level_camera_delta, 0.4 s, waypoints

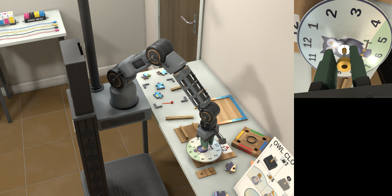R 241 1169 1155, 0 100 0, -76 1 -66, 22. Base. Camera 1265, -2 61 79, 100 3 0

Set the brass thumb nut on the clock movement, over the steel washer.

R500524500500500500495 B500500500
